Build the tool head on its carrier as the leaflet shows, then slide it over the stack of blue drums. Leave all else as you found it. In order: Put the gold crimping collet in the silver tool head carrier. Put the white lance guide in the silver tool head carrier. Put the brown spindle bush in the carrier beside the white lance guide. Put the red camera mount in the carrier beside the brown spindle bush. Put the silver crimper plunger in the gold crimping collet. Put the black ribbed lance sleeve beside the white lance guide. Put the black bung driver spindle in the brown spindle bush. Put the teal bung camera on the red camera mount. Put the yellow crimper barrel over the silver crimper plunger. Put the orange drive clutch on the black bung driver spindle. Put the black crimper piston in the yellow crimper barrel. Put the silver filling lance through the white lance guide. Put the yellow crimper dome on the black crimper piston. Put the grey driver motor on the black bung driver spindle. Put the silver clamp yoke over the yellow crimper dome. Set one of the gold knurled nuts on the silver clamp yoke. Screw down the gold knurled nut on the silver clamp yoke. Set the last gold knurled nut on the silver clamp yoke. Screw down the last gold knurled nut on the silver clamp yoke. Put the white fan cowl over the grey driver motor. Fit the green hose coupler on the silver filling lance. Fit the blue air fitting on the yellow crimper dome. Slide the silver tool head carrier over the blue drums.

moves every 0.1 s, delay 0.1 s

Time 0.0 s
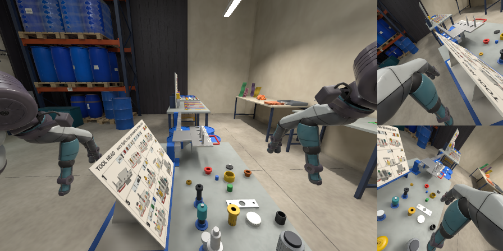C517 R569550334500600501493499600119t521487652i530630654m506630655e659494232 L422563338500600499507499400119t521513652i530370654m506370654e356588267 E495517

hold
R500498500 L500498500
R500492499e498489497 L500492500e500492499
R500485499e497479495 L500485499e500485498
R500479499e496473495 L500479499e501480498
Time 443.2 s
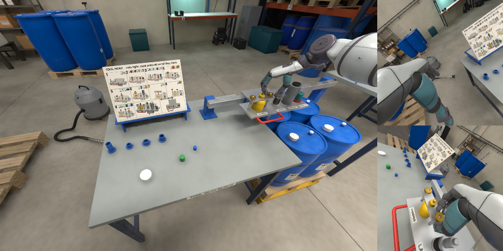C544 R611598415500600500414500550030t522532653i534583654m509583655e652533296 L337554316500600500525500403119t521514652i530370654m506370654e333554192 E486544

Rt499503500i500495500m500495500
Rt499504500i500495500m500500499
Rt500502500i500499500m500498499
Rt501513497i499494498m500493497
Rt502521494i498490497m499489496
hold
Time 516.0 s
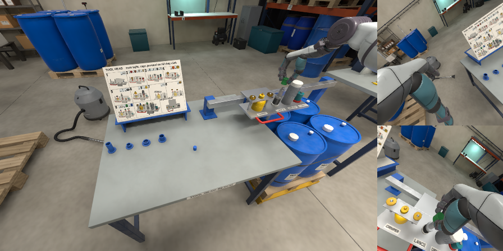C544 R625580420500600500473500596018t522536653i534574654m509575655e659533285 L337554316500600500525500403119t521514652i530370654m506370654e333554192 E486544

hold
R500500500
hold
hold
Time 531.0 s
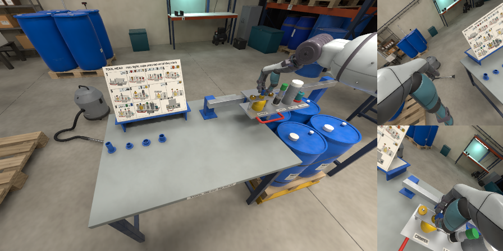C544 R598593411501600499473502596010t521542653i533573654m509570654e658535286 L337553316500600500525500403119t521514652i530370654m506370654e333554192 E486544

R500498500t499509498
Rt499511497i499495499m500495498
Rt500513496m500494497
Rt500509498i499496499m500495498
R500500500t500503499i500499499m500498499
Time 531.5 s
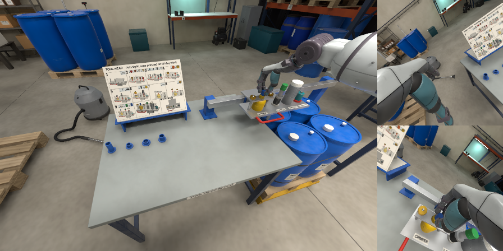C544 R598593412501600499473502596010t521542653i534573654m509571654e658535286 L337553316500600500525500403119t521514652i530370654m506370654e333554192 E486544

R500501500t500499500i501500500m500501500
Ri500501500
Rt500499500i500501500m500501500
Ri500502500m500501500
Rt500497500i500504500m500504500
R500496500t500493500i500507500m500510500
R500490500t500494500
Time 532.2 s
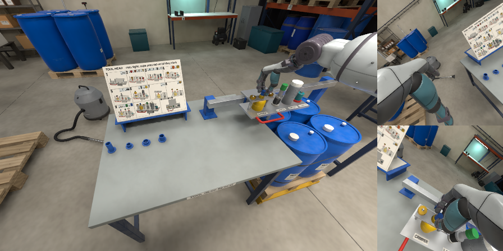C544 R598593412501600499473501596015t521539653i534576654m509573654e658535286 L337553316500600500525500403119t521514652i530370654m506370654e333554192 E486544

R500484500t500498500i499503500m500505500e500493501
R501480498
R504480492
R510485484500501500500
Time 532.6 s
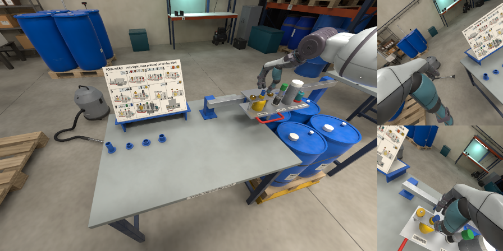C544 R598587412501600499473501596027t521534653i534581654m509581654e658533286 L337554316500600500525500403119t521514652i530370654m506370654e333554192 E486544

R518492476
R524500471500501500500
R529512470500501501500
R531522471500501501500
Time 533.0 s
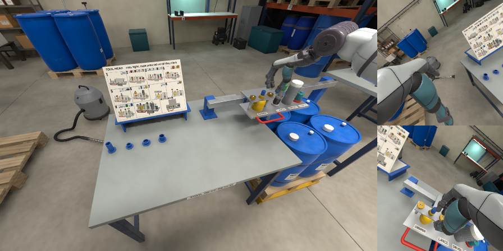C544 R605583402501600499474501597027t521534653i533581654m509581654e664535276 L337554316500600500524500403119t521514652i530370654m506370654e333554192 E486544

R528533476500502500500
R522541481
R515547487500501501500
R510549492500501501500
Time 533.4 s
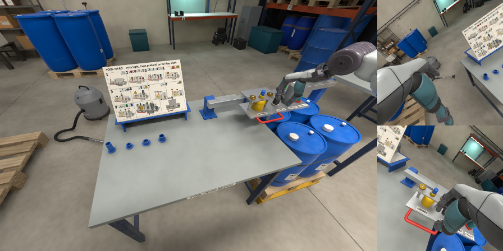C544 R618599391501600500477500597027t521534653i533581654m509581654e669539260 L337554316500600500524500403119t521514652i530370654m506370654e333554192 E486544

R505546496
R501541498500501500500
R500530499
R500518500
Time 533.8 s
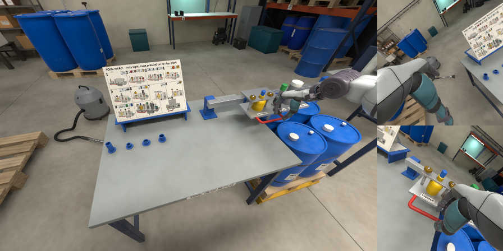C544 R619616389500600500478500597027t521534653i533581654m509581654e669540260 L337554316500600500525500403119t521514652i530370654m506370654e333554192 E486544

R500508500
hold
hold
Rm500503501
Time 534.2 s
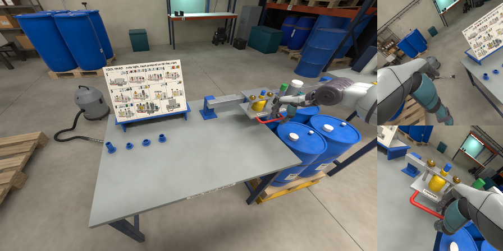C544 R619621389500600500478500598025t521534653i533581654m509579654e669541261 L337554316500600500525500403119t521514652i530370654m506370654e333554192 E486544

Rt500503500i500499500m500501501
Rt500506500i500496500m500497501
hold
Rt500505500i500496500m500496500
Rt500505500i500496500m500495500
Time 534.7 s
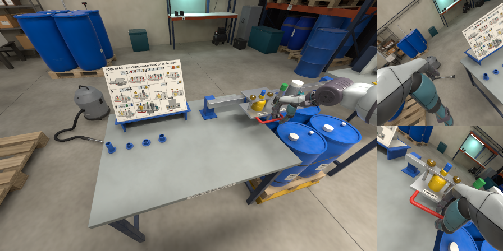C544 R619621389500600500478500598018t521539653i533578654m509577655e669541261 L337554316500600500525500403119t521514652i530370654m506370654e333554192 E486544

Rt500505500i500496500m500498500
Rt500505500i500495500m500501500
Rt500505500i500495500m500501499
Rt501505498i500498499m500496498
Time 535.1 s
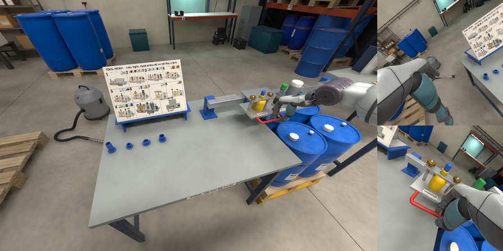C544 R619621389500600500478500598010t521544654i534574655m509576655e669541261 L337554316500600500525500403119t521514652i530370654m506370654e333554192 E486544

Rt502515494i499493497m499489496
R501500500t503525489i497487494m499485494
R504499501t503528488i497485494m499485493
R509499502m499485494
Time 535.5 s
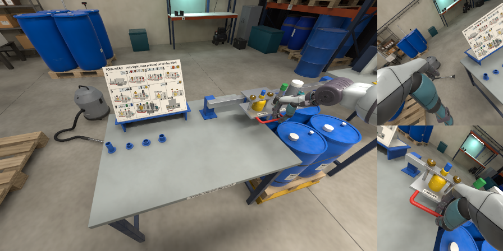C544 R619621389500600500478500598006t522547653i534573654m509574654e669541261 L337554316500600500525500403119t521514652i530370654m506370654e333554192 E486544

R517499505500501500500
R527499508i498487495
R536499510500502500500
R543499512
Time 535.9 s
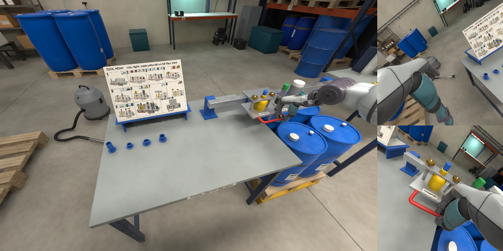C544 R624621391500600499478500598006t524547653i534572654m509574655e670541261 L338554316500600500525500403119t521514652i530370654m506370654e334554192 E486544

R550499514501502499500
R554499516501503499500
R556499516t498527488
R557499516501503500500
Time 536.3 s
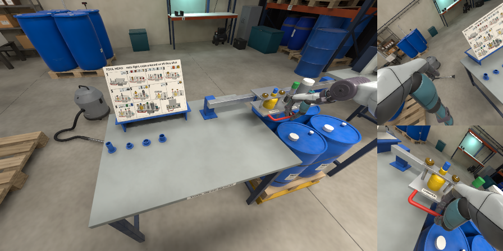C544 R642621395500600499480501598006t525547653i534572654m509574655e669541262 L337554316500600500525500403119t521514652i530370654m506370654e334554192 E486544

R557499516
R557499516501503499500
R557499516e494498518 Le499500500
R557499516500503499500
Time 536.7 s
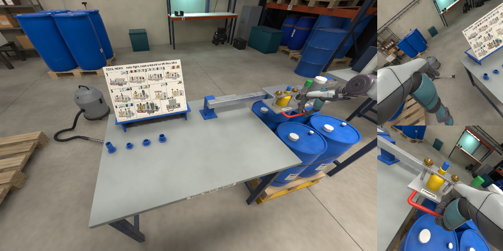C544 R663621401499600500482500598006t524547653i534572654m509574655e668541267 L337554316500600500525500403119t521514652i530370654m506370654e333554192 E486544

R559499517500503499500
R558498517501504498500t501528489
R550498514
R543498512501503499500
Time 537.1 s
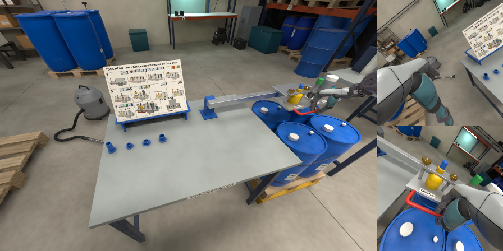C544 R684621407499600499484501599006t523547653i534571654m510574655e664541277 L337554316500600500525500403119t521514652i530370654m506370654e333554192 E486544

R535498509
R528498508
R523498506
R521498505
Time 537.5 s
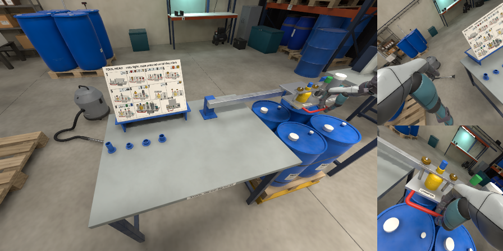C544 R697621411499600500485500599006t523547653i534571654m510574655e658543287 L337554316500600500525500403119t521514652i530370654m506370654e333554192 E486544

R518499505
R516498505
R511498503
hold
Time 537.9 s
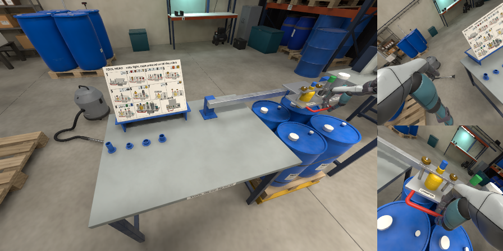C544 R703621413499600500485500599006t523547653i534572654m510574655e653546294 L337554316500600500525500403119t521514652i530370654m506370654e333554192 E486544

hold
hold
R503499500t501521492i498491497m498489495e503495498
R500499500t500507498i499497499m499496498e505493493
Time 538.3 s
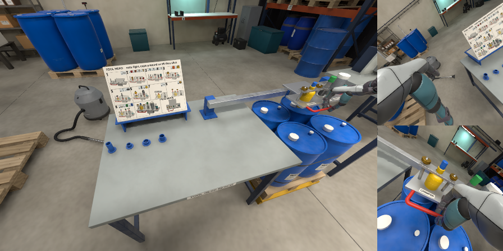C544 R703621413500600500485500599006t523547653i534571654m510574655e653546294 L337554316500600500525500403119t521514652i530370654m506370654e333554192 E486544

R500498500t500499500i500501500m501500500e504496495
Rm501500500e501497497
R501499500t501499500m500500499
Ri500500499m499501500
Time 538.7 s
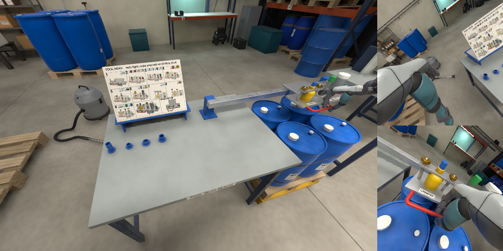C544 R703621413500600500486500599010t523545653i534573654m511576656e654545293 L337553316500600500525500403119t521514652i530370654m506370654e333554192 E486544

Rt500497500i500503500m499502500
R500498500t500491500i500508500m499506499
R501493500t499489500i500510501m499509499
R501486500t499492500i500507501m499508499
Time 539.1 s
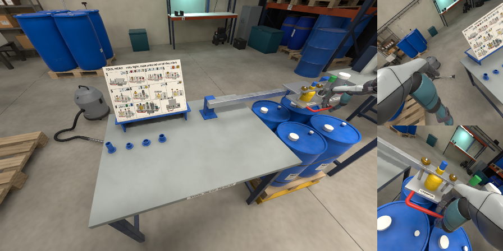C544 R703620413500600500486500599020t523539653i534579654m510580655e654544293 L337554316500600500525500403119t521514652i530370654m506370654e333554192 E486544

R500473499t499497500i500502500
R498462495i500499500
R496459483m500497500
R492463470
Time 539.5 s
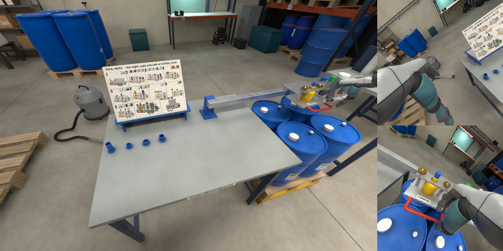C544 R702608411500600500487500599030t522534653i534583654m509586654e657540288 L337554316500600500525500403119t521514652i530370654m506370654e333554191 E486544

R491469463
R491474464
R493482472
R495489482
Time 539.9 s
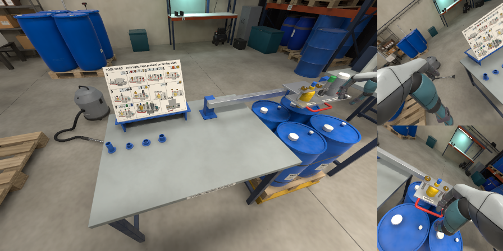C544 R699594396501600501487499599029t522534653i534582655m509583654e668539264 L337553317500600500524500403119t521514652i530370654m506370654e333554192 E486544

R497496492
hold
hold
hold
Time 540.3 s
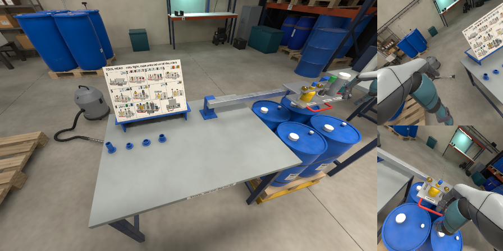C544 R698593393500600500487500599029t522534653i534582655m509583654e669539261 L337554316500600500525500403119t521514652i530370654m506370654e333554192 E486544

hold
hold
hold
hold
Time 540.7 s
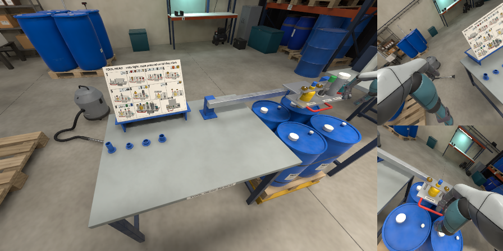C544 R698593393500600500487500599029t522534653i534582655m509583654e669539261 L337554316500600500525500403119t521514652i530370654m506370654e333554192 E486544

hold
hold
hold
hold
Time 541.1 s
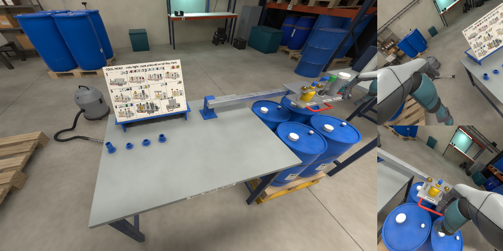C544 R698593393500600500487500599029t522534653i534582655m509583654e669539261 L337554316500600500525500403119t521514652i530370654m506370654e333554192 E486544

done
